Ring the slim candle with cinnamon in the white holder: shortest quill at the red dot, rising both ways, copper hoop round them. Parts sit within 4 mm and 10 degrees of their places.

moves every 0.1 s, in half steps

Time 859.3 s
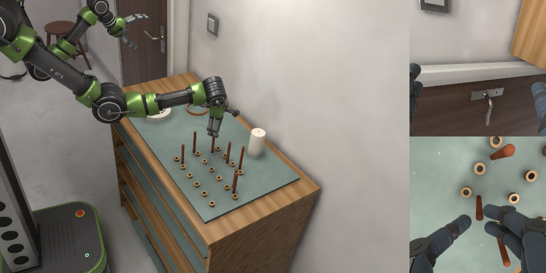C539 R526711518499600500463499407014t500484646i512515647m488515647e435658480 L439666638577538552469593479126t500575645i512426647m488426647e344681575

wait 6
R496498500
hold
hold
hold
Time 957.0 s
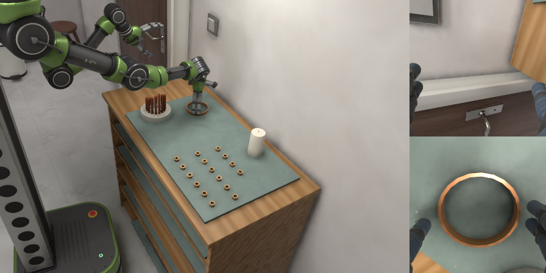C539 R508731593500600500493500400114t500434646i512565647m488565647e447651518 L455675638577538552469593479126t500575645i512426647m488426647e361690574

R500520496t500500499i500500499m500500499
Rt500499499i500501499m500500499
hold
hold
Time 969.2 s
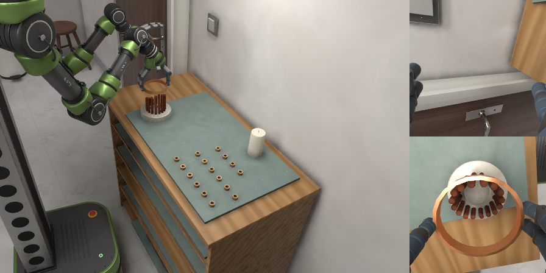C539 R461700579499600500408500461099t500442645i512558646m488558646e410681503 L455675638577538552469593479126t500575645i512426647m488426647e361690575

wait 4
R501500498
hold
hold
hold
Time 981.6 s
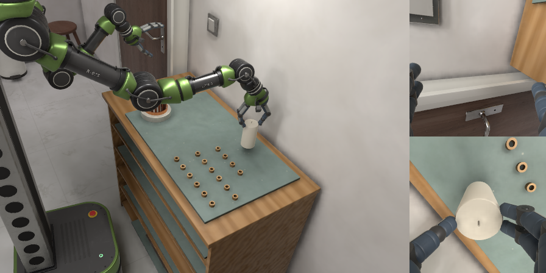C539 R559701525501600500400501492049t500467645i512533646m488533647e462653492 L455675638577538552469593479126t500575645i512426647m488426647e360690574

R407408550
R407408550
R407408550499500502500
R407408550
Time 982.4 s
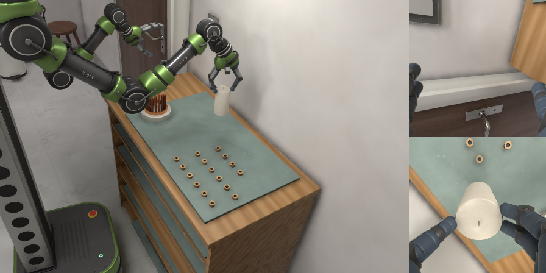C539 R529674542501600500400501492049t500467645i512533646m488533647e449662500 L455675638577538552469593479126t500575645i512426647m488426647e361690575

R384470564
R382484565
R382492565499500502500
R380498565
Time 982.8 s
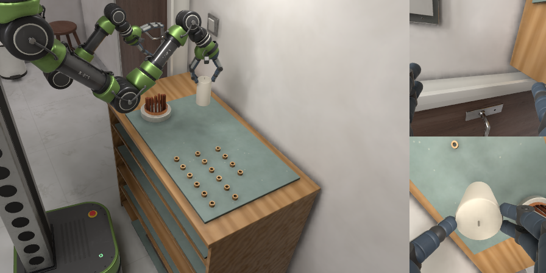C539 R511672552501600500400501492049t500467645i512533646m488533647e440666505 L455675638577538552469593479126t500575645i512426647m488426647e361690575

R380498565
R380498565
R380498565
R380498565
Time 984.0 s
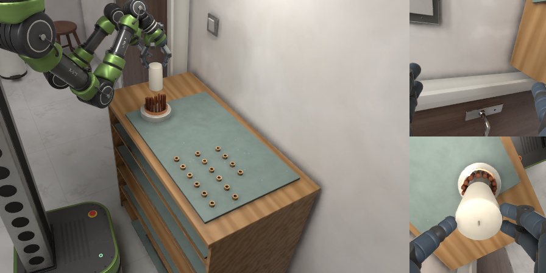C539 R462675579500600499400500492049t500467645i512533646m488533647e415672516 L455675638577538552469593479126t500575645i512426647m488426647e361690575

hold
hold
hold
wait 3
R500498496
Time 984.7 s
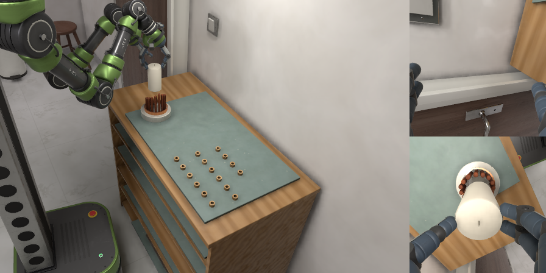C539 R461676580500600500400500492049t500467645i512533646m488533647e414672516 L455675638577538552469593479126t500575645i512426647m488426647e361690575

R500498494
hold
R500498496
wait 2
R499502497
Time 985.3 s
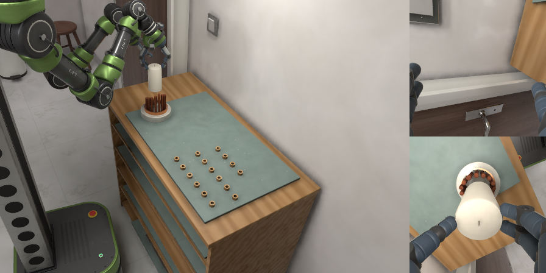C539 R461676579500600500400500492049t500467645i512533646m488533647e415672516 L455675638577538552469593479126t500575645i512426647m488426647e361690575

R499510497500498500500
R500526496
R500544496
R500560496
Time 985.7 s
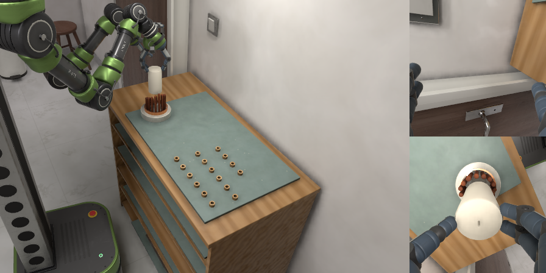C539 R461680579500600499400500491049t500467645i512533646m488533647e414674514 L455675638577538552469593479126t500575645i512426647m488426647e361690575

R499570497
R499576497
R499576497
R497570497
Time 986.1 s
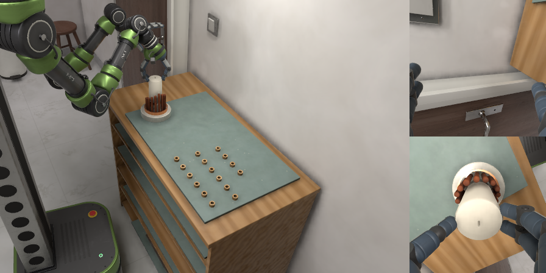C539 R462692579500600499400500491049t500467645i512533646m488533647e412677509 L455675638577538552469593479126t500575645i512426647m488426647e361690575

R499560497
R499542497
R499526497
hold
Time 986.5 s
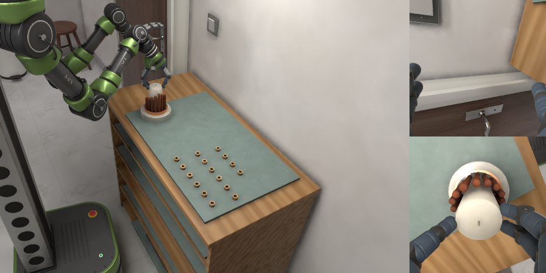C539 R462700579500600499400500491049t500467645i512533646m488533647e410679506 L455675638577538552469593479126t500575645i512426647m488426647e361690575

hold
hold
hold
R499498497
R496500498503500499500
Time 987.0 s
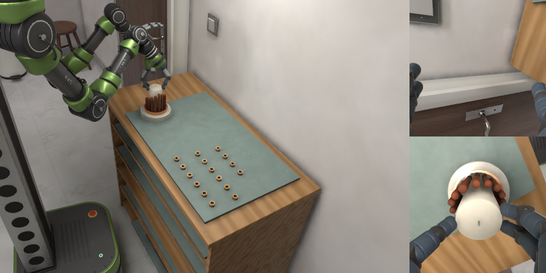C539 R462701579500600500400500491049t500467645i512533646m488533647e410679506 L455675638577538552469593479126t500575645i512426647m488426647e361690575

R496502498
R496502498
R499506497
R499510497
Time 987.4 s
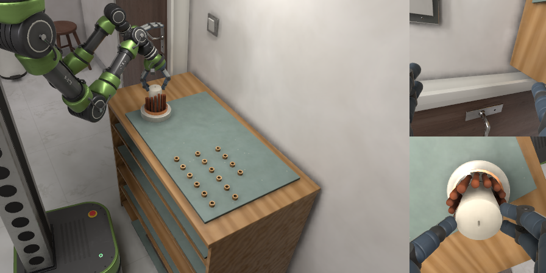C539 R461702580500600500400500491049t500467645i512533646m488533647e410679505 L455675638577538552469593479126t500575645i512426647m488426647e361690575

R499514497
R499514497
R499510497
R499506497
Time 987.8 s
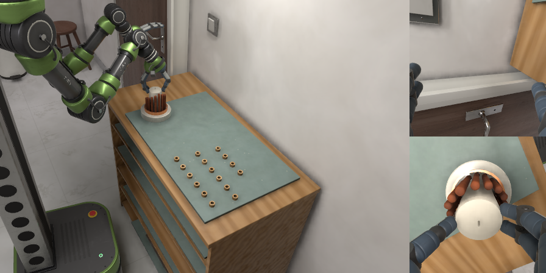C539 R461705580500600500400500491049t500467645i512533646m488533647e409680505 L455675638577538552469593479126t500575645i512426647m488426647e361690575

R499506497
R499508497
hold
hold
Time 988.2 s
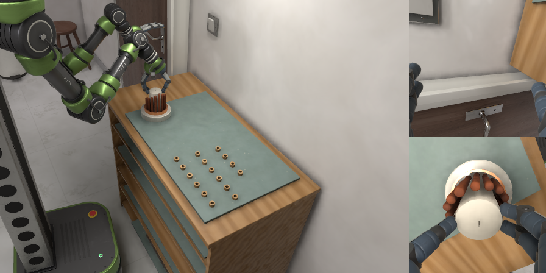C539 R461706580500600501400500491049t500467645i512533646m488533647e409680504 L455675638577538552469593479126t500575645i512426647m488426647e361690575

hold
R499502497t500511498i500491498m500491498
Rt500501500i500499500m500499500
Rt500499500i500501500m500501500
Rt500497500i500503500m500503500
Rt500497500i500504500m500504500
Rt500494500i500506500m500506500
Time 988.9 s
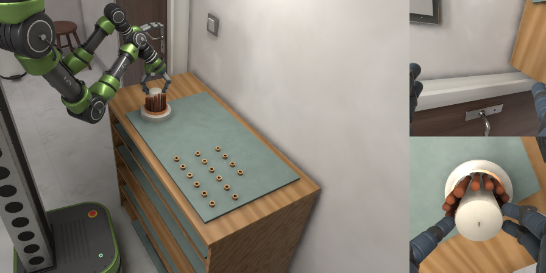C539 R461707580500600500400500491057t500463645i512537646m488537647e409680504 L455675638577538552469593479126t500575645i512426647m488426647e361690575

Rt500494500
R497498497i500503500
Rt500498501m500501500
hold
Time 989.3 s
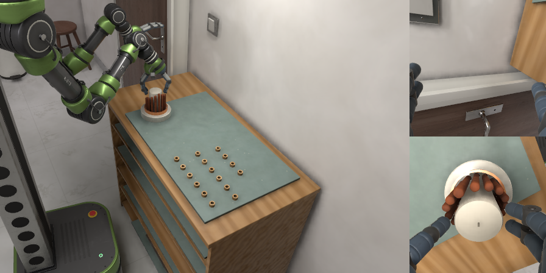C539 R461707580500600501400500491065t500458645i512540646m488540647e409680504 L455675638577538552469593479126t500575645i512426647m488426647e361690575

R499494497
R499488497
R499468497
R499440497
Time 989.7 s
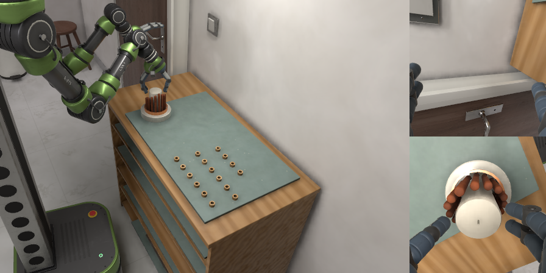C539 R461704579500600500400500491065t500458646i512540646m488540647e409680505 L455675638577538552469593479126t500575645i512426647m488426647e361690575

R499412497
R499392497
R499386497497500501500
R499390497
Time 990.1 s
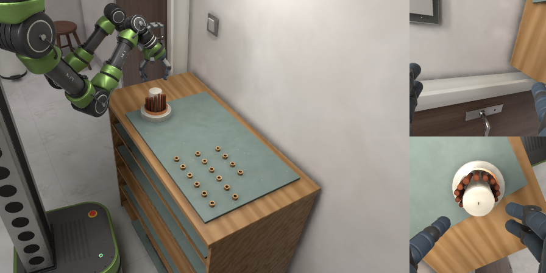C539 R461688580500600500400500491065t500458646i512540646m488540647e412677510 L455675638577538552469593479126t500575645i512426647m488426647e361690575

R499412497
R499438497500500500500
R500466496
hold
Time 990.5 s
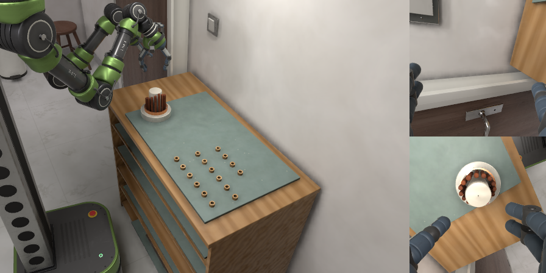C539 R461678580500600500400500491065t500458646i512540646m488540647e414673515 L455675638577538552469593479126t500575645i512426647m488426647e361690575

R499492497
hold
hold
hold
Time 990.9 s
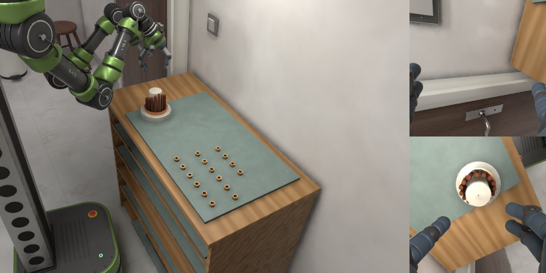C539 R461678580500600500400500491065t500458646i512540646m488540647e414673515 L455675638577538552469593479126t500575645i512426647m488426647e361690575

hold
hold
hold
hold
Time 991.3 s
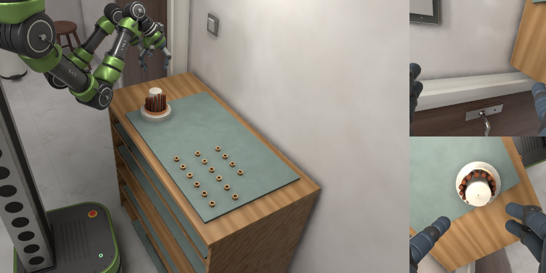C539 R461678580500600500400500491065t500458646i512540646m488540647e414673515 L455675638577538552469593479126t500575645i512426647m488426647e361690575

hold
hold
hold
hold
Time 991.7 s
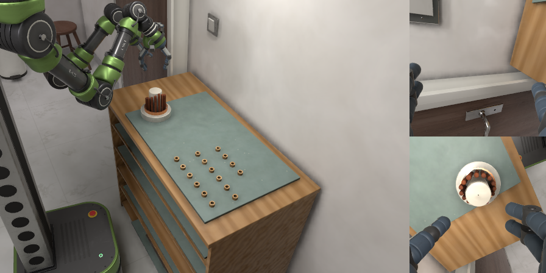C539 R461678580500600500400500491065t500458646i512540646m488540647e414673515 L455675638577538552469593479126t500575645i512426647m488426647e361690575

done
